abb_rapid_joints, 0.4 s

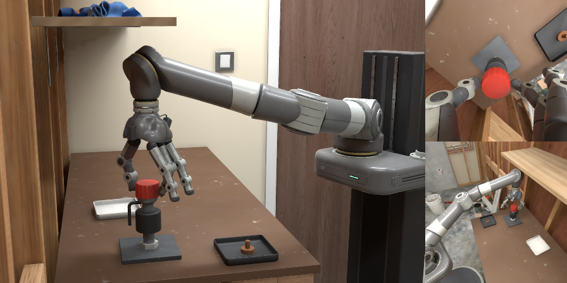R joints -28 81 -104 56 40 135 163, 765 -5 169, 1 0 -100, -46 89 0, 60, tips 0 -43 176, 30 98 176, 0 40 178, -30 96 176. Torso joints 739. Base. Camera 1327 1165 547, -53 -82 -21, -84 54 0
MoveAbsJ [-28.1,81.1,-104.0,56.4,40.3,134.8,162.9], vmax, fine, tool0;
g_MoveTo 60.1;
Set_thumb [0.0,-43.3,175.7];
Set_index [30.3,97.5,175.6];
Set_middle [0.0,40.1,178.1];
Set_ring [-30.3,96.5,175.6];
Set_torso [739.5];
Set_base [0.0,0.0,0.0];

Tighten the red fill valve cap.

MoveAbsJ [-38.3,79.2,-107.4,76.0,47.6,124.4,151.3], vmax, fine, tool0;
g_MoveTo 80.0;
Set_thumb [0.0,-52.9,175.7];
Set_index [30.3,120.5,160.9];
Set_middle [0.0,50.5,178.1];
Set_ring [-30.3,122.9,158.5];
Set_base [0.1,0.0,0.0];
